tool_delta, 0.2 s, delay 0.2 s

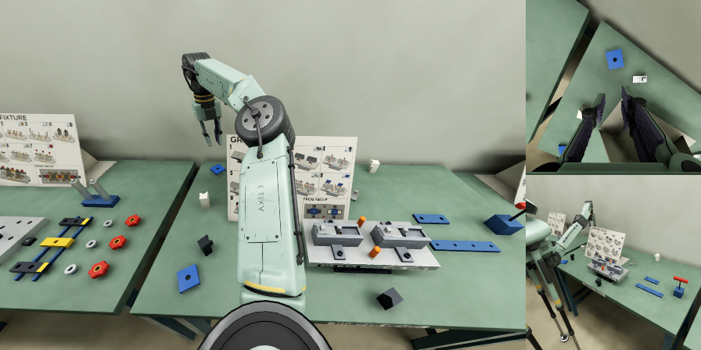R -191 342 602, 1 100 0, 86 0 52, 26. Base. Head 1 41. Camera 539, 0 65 76, 100 0 0

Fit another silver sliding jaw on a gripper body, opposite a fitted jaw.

R506498510500500499500 B500500500
